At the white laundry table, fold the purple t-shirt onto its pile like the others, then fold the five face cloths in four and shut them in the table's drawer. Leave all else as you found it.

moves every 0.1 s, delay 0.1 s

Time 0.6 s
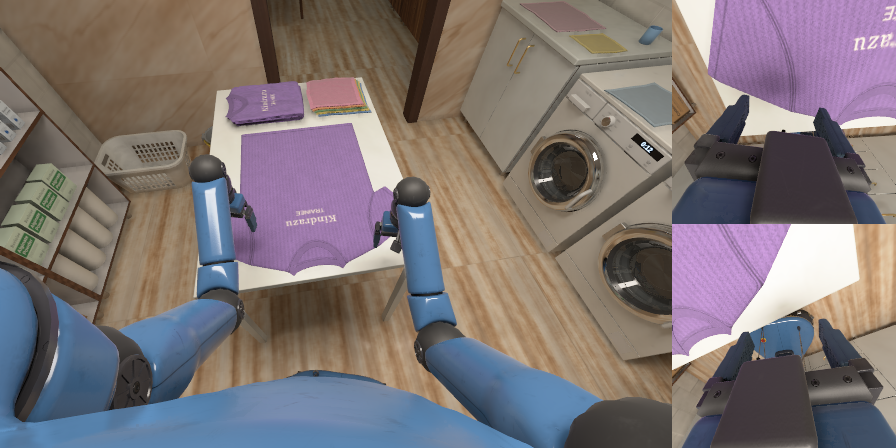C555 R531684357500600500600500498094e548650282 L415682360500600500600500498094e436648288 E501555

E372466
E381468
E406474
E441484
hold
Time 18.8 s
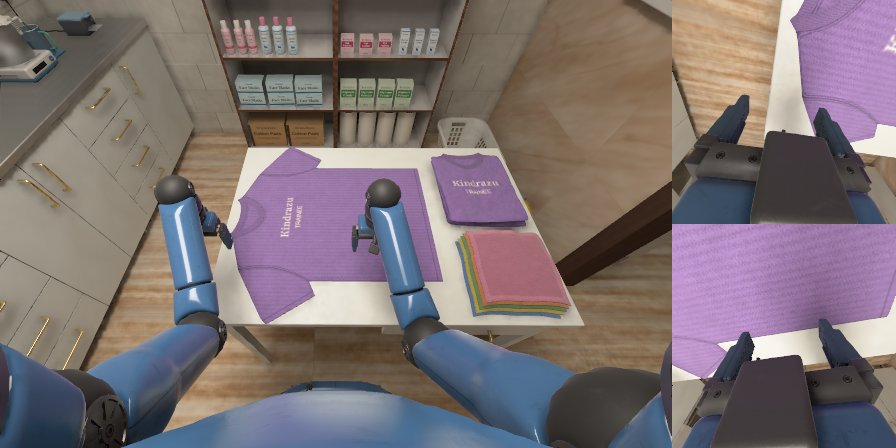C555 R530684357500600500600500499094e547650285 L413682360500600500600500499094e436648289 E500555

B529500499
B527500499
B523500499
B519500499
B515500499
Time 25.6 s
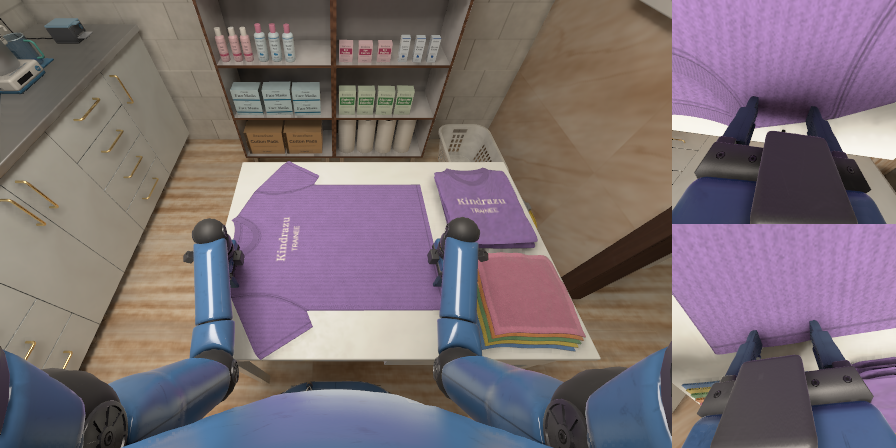C555 R581708347500600500501500600070e561655270 L425708349500600500499500400070e443655271 E500555

hold
hold
R500500500
R500501500
L500501500
R500501500 L500502500
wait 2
R500502500 L500502500
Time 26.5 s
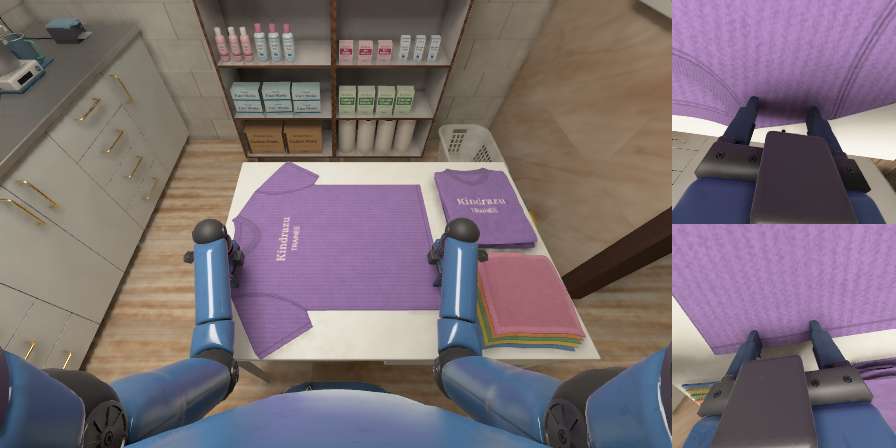C555 R581709348500600500501500600070e561655270 L425709349500600500499500400070e443655271 E500555

R500503500
L500502500
hold
hold
R500503500500500500492 L500502500500500500492
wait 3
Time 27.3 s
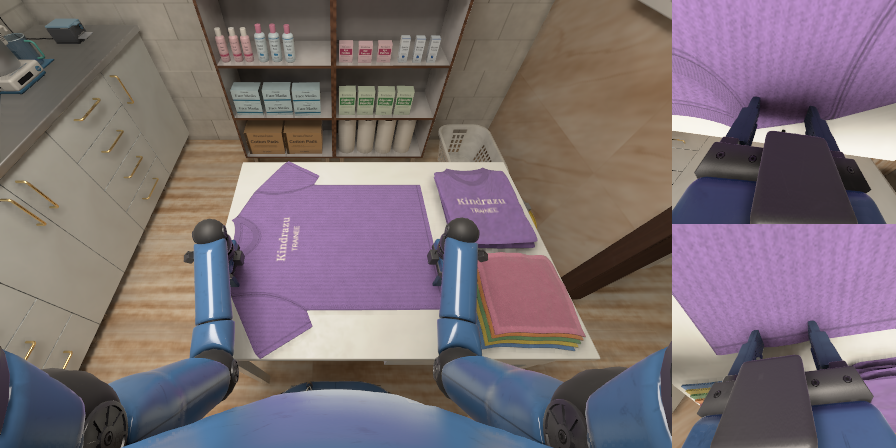C555 R581709348500600500501500600062e561655270 L425709349500600500499500400062e443655271 E500555

hold
hold
R500503500500500500492 L500502500500500500492
hold
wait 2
R500503500500500500492 L500502500499500501492
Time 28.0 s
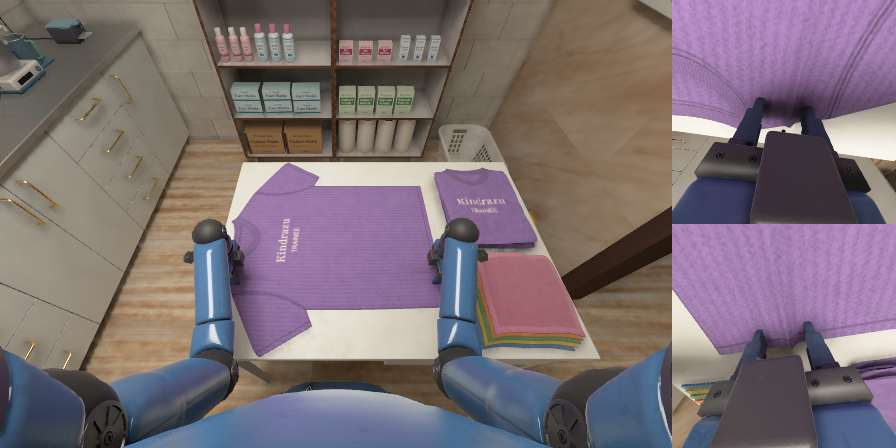C555 R581709348500600500501500600055e561655270 L425709349500600501499501400055e443655271 E500555

hold
L500502500500500500500
hold
R500503500500500500492 L500502500500500500492
hold
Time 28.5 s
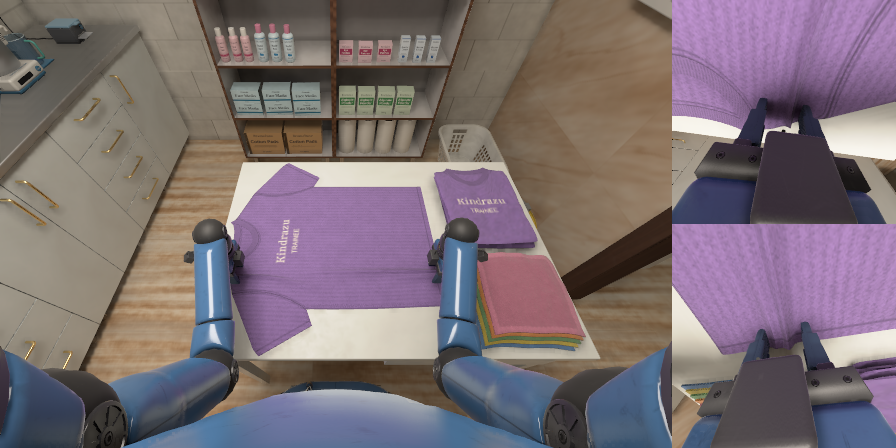C555 R581709348500600500501500600041e561655270 L425709349500600500499500400041e443655271 E500555

hold
hold
R500503500500500500492 L500502500500500500492
hold
R500503500499500500497
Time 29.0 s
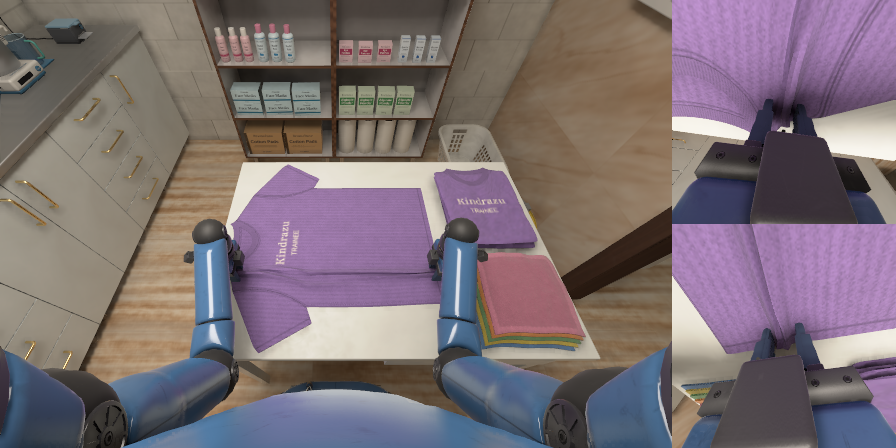C555 R581709348500600501501499600032e561655270 L425709349500600501499501400031e443655271 E500555

hold
R500503500500500501494 L500502500499500500492
hold
R500503499500500500500
hold
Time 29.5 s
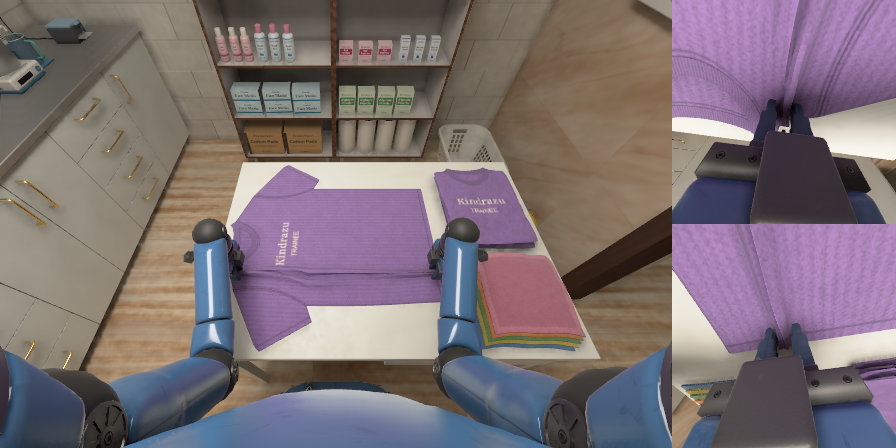C555 R581709348500600500501500600024e561655270 L425709349500600500499500400024e443655272 E500555

R500503500500500500492 L500502500500500500492
hold
hold
hold
R500503500499500500493 L500502499500500500493
hold
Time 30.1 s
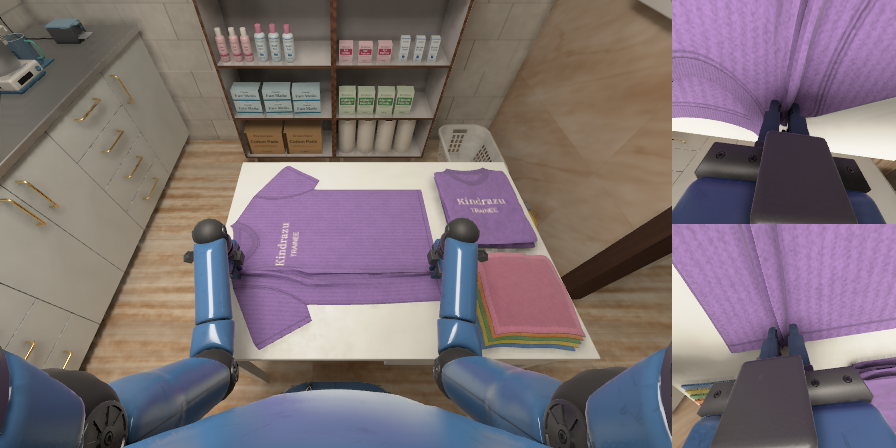C555 R581709348500600500501500600010e561655271 L425709349500600500499500400010e443655271 E500555

R500503500500500500500 L500503500499500501497
hold
R500503500500500500495 L500502500500500500500
R500503500500500500495
hold
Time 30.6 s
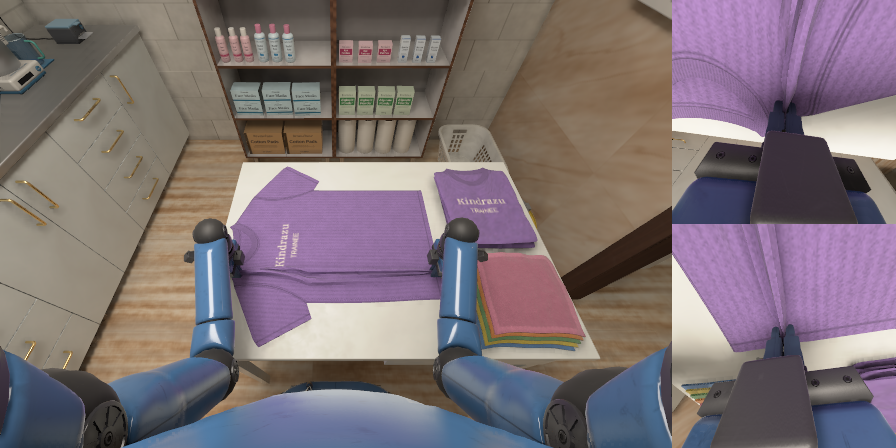C555 R581709348500600500501500600007e561655270 L425709349500600501499501400006e443655271 E500555

L500502499499500500490
hold
L500503500
hold
hold
hold
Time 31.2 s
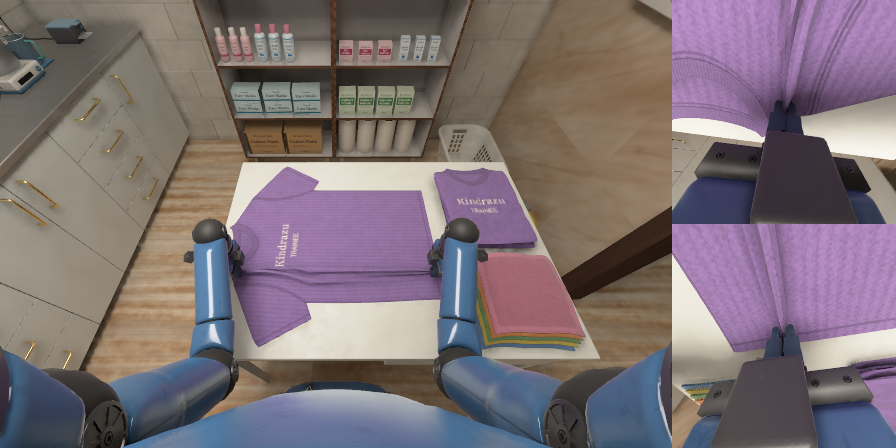C555 R581709348500600500501500600007e561655270 L425709349500600500499500400005e443655272 E500555

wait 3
R500501501 L500500501
R500498503 L500498502501500500500
R500493505501500500500 L500494505502500500500
R500489507503500500500 L500489507502500500500
R500485508503500500500 L500484508503500500500
R500482510503500500500 L499482510503500500500
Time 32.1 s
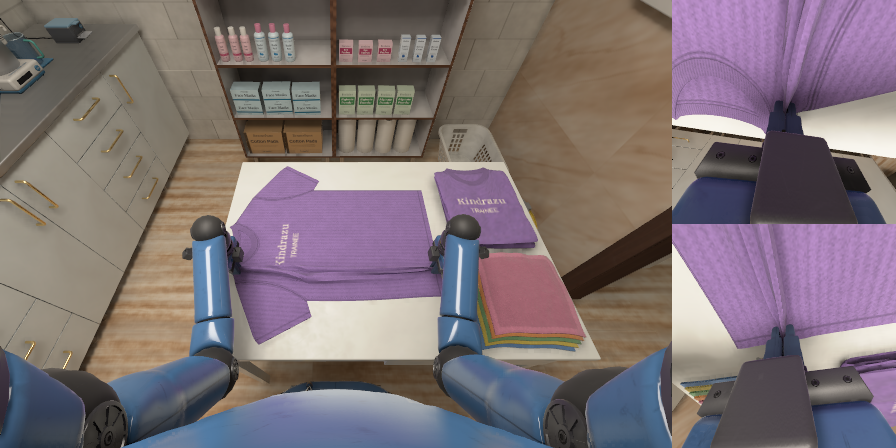C555 R581704350500600503501497600007e562654271 L426704352500600503499503400005e442654272 E500555

R500480511504500500500 L499481511503500500500
R500480512504500500500 L500479513504500500500
R501480513504500500500 L500479513504500501500
R501479513504500500500 L499479513504499501500
R500480513504500500500 L499480513504499500500
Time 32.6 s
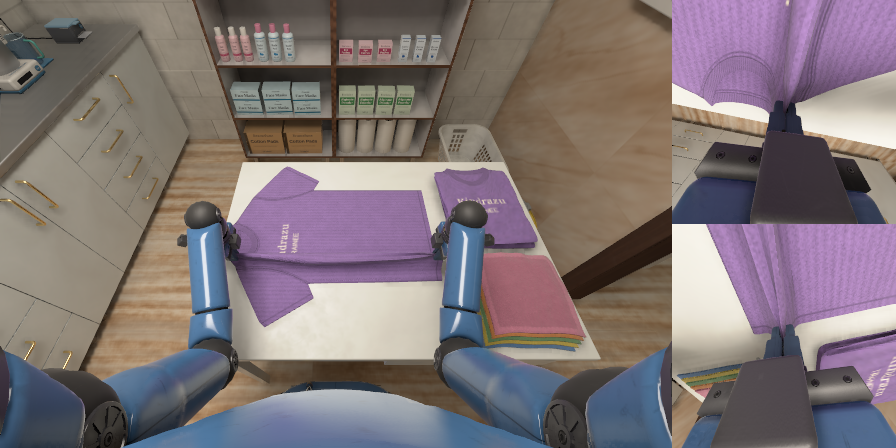C555 R581693357500599511501489599007e562653275 L425693358499599510499510401005e442653276 E500555

R500481513504499500500 L500481513505500500500
R500481514504499500500 L499481514505500500500
R500481515504500500500 L499481515505500500500
R500480517505500500500 L500480517505500500500
R500479519506500500500 L500479519505500500500
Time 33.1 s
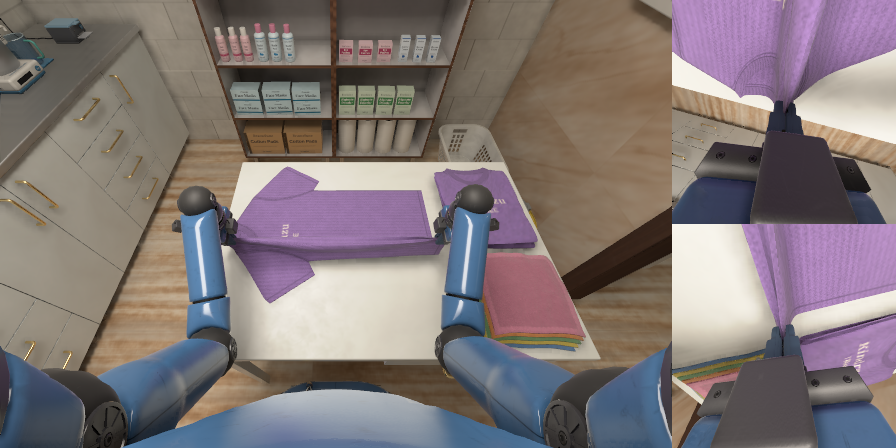C555 R581682365500598518501482598007e564651281 L425682367500598519499519402005e441651282 E500555

R501477521506500500500 L500477521506500500500
R501476523506500500500 L500476523507500500500
R500476524507500500500 L499476524507500500500
R500476524507500500500 L499476524507500500500
R500476525507500500500 L499476525507500500500
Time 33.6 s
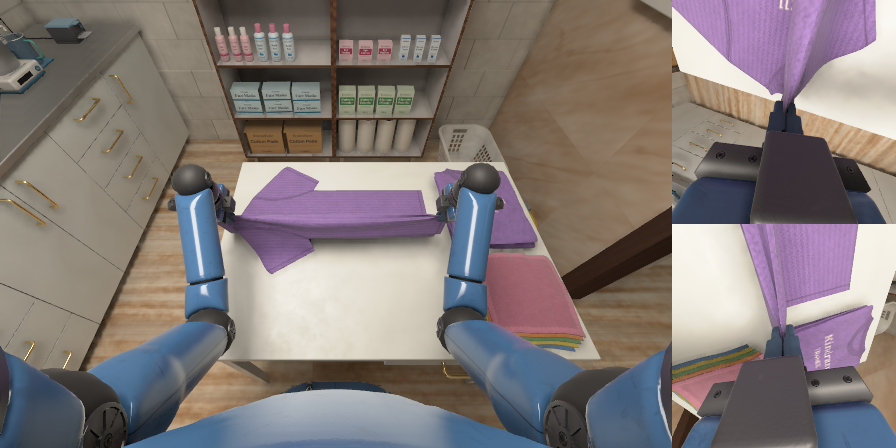C555 R581669378500595530501470595007e565647289 L425669379500595530499530405005e439647290 E500555

R500476525507500500500 L500476525507500500500
R500477524507500500500 L500477524507500500500
R501478524507500500500 L500478524507500500500
R501479522506500500500 L500479523507500500500
R500480521506500500500 L500480521506500500500
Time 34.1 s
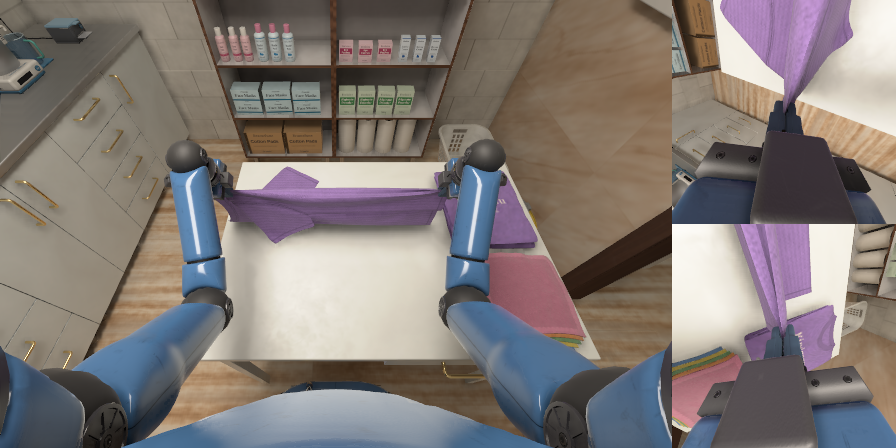C555 R582657391500591541501459591007e567641298 L426657393500591542499542409005e438642299 E500555

R500482519506500500500 L499482519505500500500
R500484517505500500500 L499484517505500500500
R500486514504500500500 L500487514505500500500
R500489511503500500500 L500488511504500500500
R500493508503500500500 L500492507
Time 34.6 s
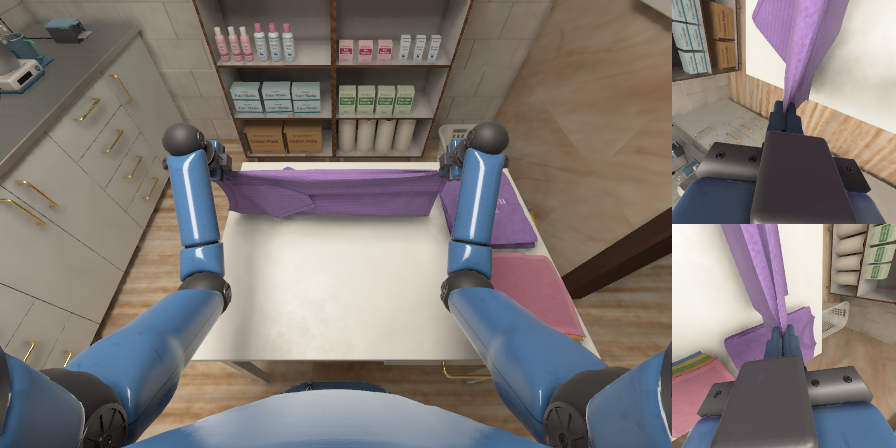C555 R582649400500588548501452588006e567637303 L426649402501587549499549413005e438637304 E500555

R500495505 L499495505502500500500
hold
hold
L500499499
hold
